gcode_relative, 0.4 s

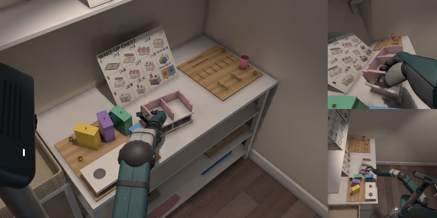R 386 718 917, -23 80 -55, 97 24 -5, 3, tips 15 37 124, 21 54 125, 4 55 125. Base. Camera 87 -204 1980, 25 64 -73, 93 -37 0

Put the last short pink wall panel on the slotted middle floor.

G91 G1 X0.2 Y2.0 Z-4.2 A0.7 B0.4 C0.3 S0.0
